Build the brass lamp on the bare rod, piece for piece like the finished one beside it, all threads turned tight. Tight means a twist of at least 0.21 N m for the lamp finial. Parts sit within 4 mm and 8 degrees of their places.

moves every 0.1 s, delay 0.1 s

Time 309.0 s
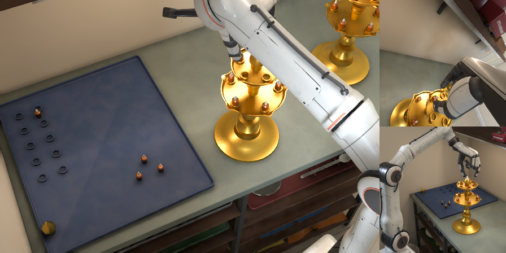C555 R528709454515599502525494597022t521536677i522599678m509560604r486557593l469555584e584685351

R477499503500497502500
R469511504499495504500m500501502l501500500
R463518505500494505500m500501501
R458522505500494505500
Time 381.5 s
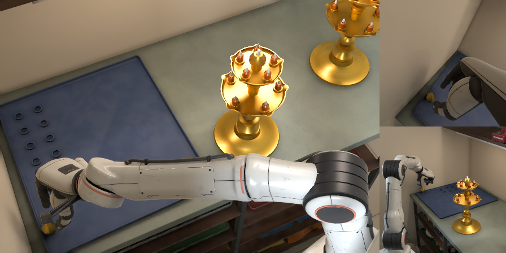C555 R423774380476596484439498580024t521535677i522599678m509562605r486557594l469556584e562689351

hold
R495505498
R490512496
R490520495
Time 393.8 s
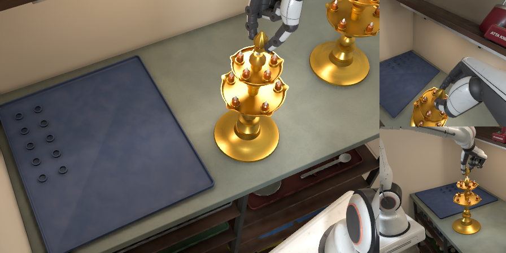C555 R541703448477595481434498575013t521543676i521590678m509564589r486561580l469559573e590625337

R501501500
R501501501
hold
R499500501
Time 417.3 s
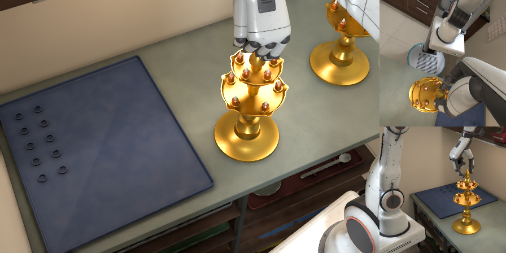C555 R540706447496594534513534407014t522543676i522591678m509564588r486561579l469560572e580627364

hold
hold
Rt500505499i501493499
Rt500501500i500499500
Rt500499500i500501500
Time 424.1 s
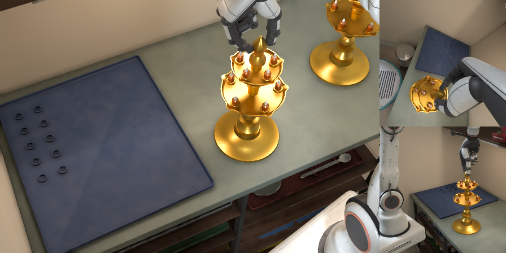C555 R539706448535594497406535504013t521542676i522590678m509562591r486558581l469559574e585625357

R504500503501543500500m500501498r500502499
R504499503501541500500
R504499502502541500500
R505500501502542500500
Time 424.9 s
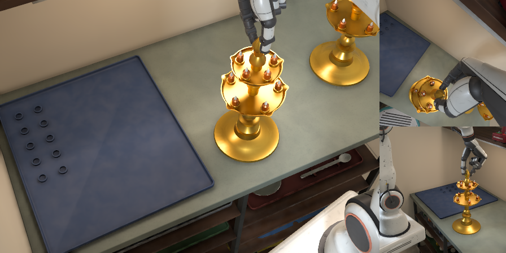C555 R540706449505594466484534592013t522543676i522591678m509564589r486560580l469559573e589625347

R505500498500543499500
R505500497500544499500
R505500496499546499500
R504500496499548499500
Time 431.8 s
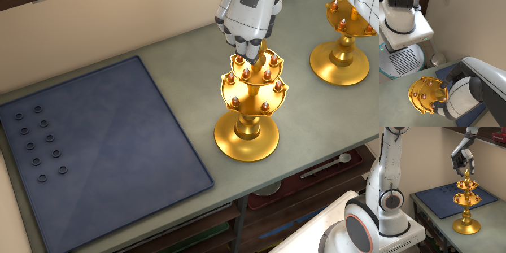C555 R540706447517594530455534417023t521535676i522598678m509562605r486557594l470555585e582626364

R501499499
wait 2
Rt500501500
Rt500504500i500497500
hold
Rt500504500i500497500
Rt499503500i499497500
Rt499503500i499497500
Rt500503500i500496500
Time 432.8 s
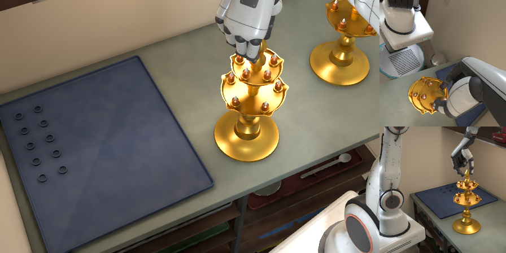C555 R540706447517594530455534417016t521541676i521595678m509562605r486557594l470555585e582626364

Rt500504500i500496500
Rt500499500i500496500
Rt500501500i500499500
Rt501505499i501496499m500500498r500500498l500501498
Rt501510498i501492498m500499495r500500496l501500496
R501500500500502500500t501510497i501491497r500500496l501501496
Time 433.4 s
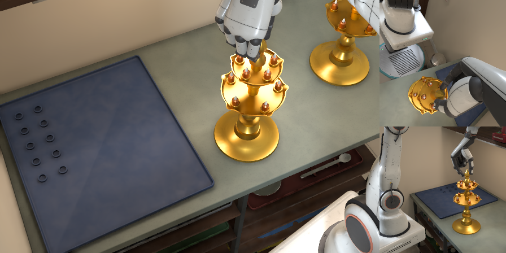C555 R540706447517594530455534417013t521542677i522592678m509562604r486557593l470556584e582626364

R500500500500514500500t501510498i501491498m500500495r500500496l501501496
R499500501500528500500m500500495r500500496l501501496
R499499502500538500500t502510498r500500496
R499500503500544501500m500500496r499501496l500501497
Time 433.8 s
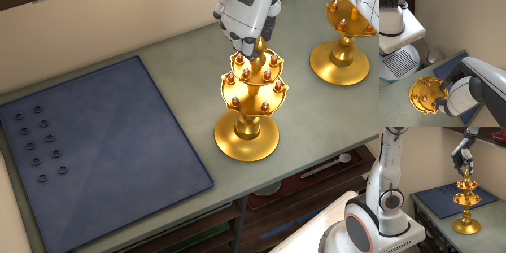C555 R540706447525594524434534433012t520543677i522591678m509562597r487557587l471557578e582626363

R499500503501546501500m500500496r499501496l500500497
R500500503501545501500m500500496r499501496l500501497
R501500504502545501500m500500496r500501496l500501497
R502500504502544501500
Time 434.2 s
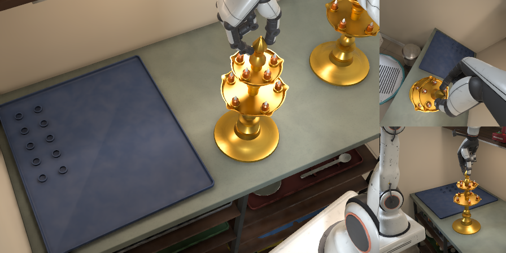C555 R539706448535594501407535491012t520544676i522592678m509562593r486557582l470558574e585625358

R503500503502542501500m500502498r500502498l500501498
R504500503501542501500
R504500503501542500500
R504500502501541500500m500501499r499502499
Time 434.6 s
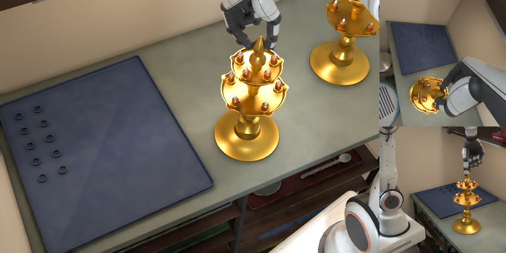C555 R540706448528594480420534550012t521544676i522592678m509563590r486559580l469559572e587625352

R505500501501541500500
R505500501501542499500
R505500501501541499500
R505500500501541499500
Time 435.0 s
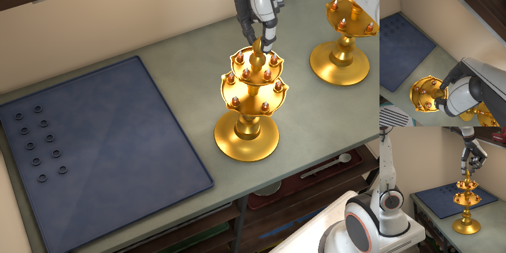C555 R540706449511594467465535587013t521544676i522593678m509564589r485561579l469559572e589625347

R506500499500541499500
R506500498500541499500
R505501498500543499500
R505501497499545499500
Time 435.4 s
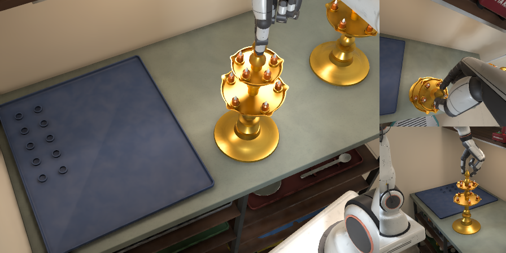C555 R541706449487594469533534588013t522544676i522592678m509564589r485561579l469559572e590625345

R504500496499548499500
R504500496499551499500
R503501495498553499500t500508498i501489497
R502501495498554500500
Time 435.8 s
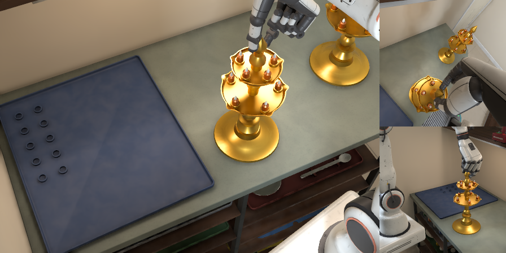C555 R541706448470594484580534549013t523544677i522592678m509564589r485561579l469559572e588625349

R502501494498555500500
R500500494498555500500
R499500495498555500500
R498500495498554501500t500510497i500492498
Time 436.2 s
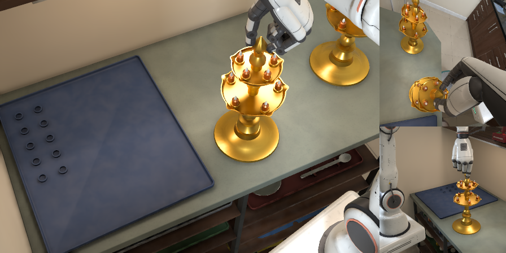C555 R541706448468594512590534472013t522543677i522590678m509564589r485561579l469559572e583625357

R498501496499555501500
R497500497499553501500
R497500497499547501500
R497500498499539502500
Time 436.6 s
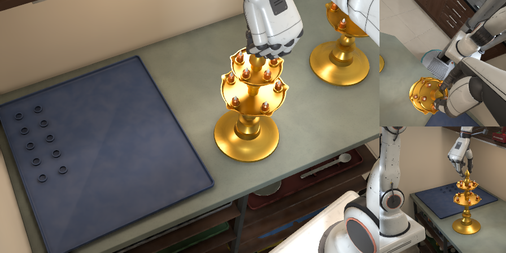C555 R541706447487594532541534415013t520542676i522590678m509564589r485561579l469559572e580626363

R498500499500526502500
Rt503511497
hold
hold
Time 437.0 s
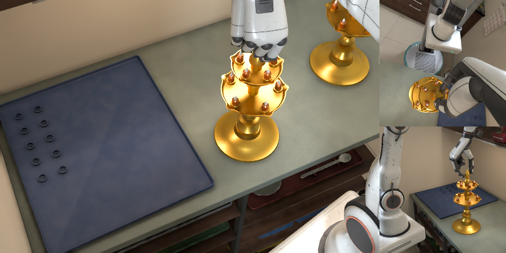C555 R540706447496594534513534407013t521542676i522590678m509564589r485561579l469559572e580627364

R501500500500500501500t503510498i501494499
Rt502501501i501505502m500497508
Rt501482504i500524504m498500542r500499502l500500501
Rt499459503i508548502m497533576r501496504l501498505
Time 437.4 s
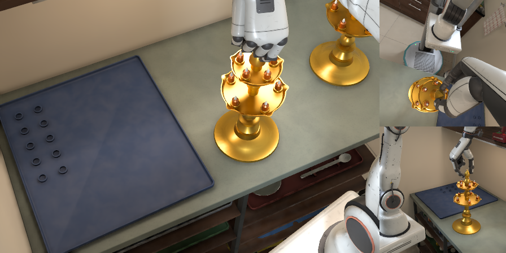C555 R540706447496594534513534407015t521541677i522594679m509561595r485561579l469559572e580627364

Rt500451498i510545498m497577575r501496509l502496506
Rt501465496i506523497m500581542r500499507l501497509
Rt500480495i505513497m503550510r500500505
Rm503520499r500500503l500500505
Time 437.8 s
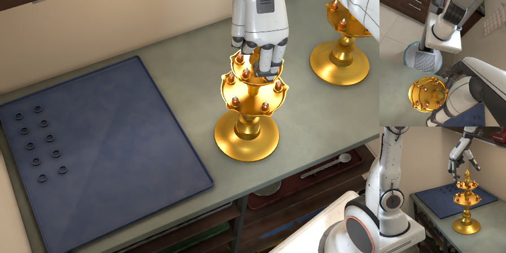C555 R540706447496594534513534407128t522491677i530642679m507638679r486557588l470555581e580627364

Rr500500503
Rr500500503l501500502
Rm500501500r499500503
hold
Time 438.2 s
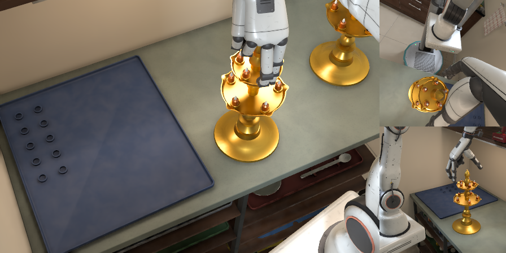C555 R540706447496594534513534407136t521484675i533647678m509649678r486557593l470555585e580627364

hold
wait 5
R501498500499486500500t500511501i500494500m500494500
R502496501498470499500t500516501i500489500m500488500
R502497502498459498500t500516501i500488500m500487500
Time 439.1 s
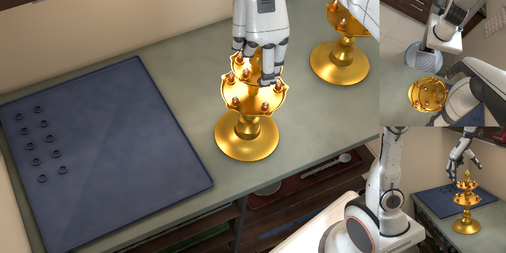C555 R540706447491594532526533410132t521491676i533642678m509645678r486557593l470555585e580627364

R502499502498453498500t500513500i500489500m500487500
R503499502497450497500t500513500i500487500m500487500
R502499502498449496500t500514500i500488500m500488500
R501499503499448496500t500513500i500488500m500488500
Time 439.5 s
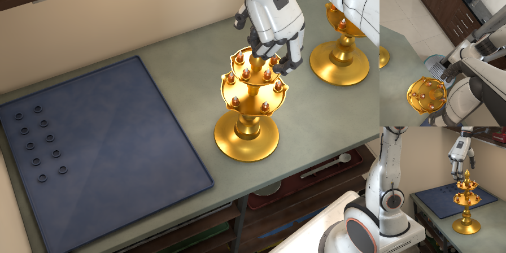C555 R540705447475596515581529449096t521509676i533626678m509627678r486557593l470555585e580626361

R501499503500449496500t500511500i500488500m500488500
R501499502501449496500t500510500i500488500m500488500
R500499501502448496500t500509500i500488500m500488500
R500498501503448496500t500508500i500488500m500488500
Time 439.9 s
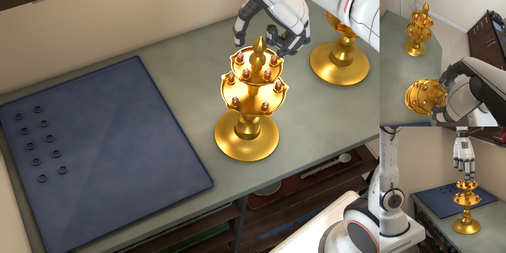C555 R541706448478597492592524531063t521525676i533608678m509610678r486557593l470555585e585625353

R499498501503448497500t500508500i500489500m500488500
R498498501503449498500t500508500i500495500m500495500
R499498500504449498500t500502500i500497500m500495500
R499498500505453499500t500503500
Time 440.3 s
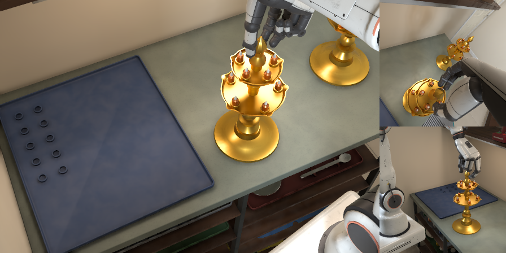C555 R541705448493598482542519589044t521534676i533599678m509600678r486557593l470555585e593625341

R500499500505459501500t500501500i500498500m500499500
R500499500504462501500t500499500i500499500m500500501
R500498500504466501500t500501500m500499500
R500498500503470502500t501505499i500498499m500497499r500501499l500500498
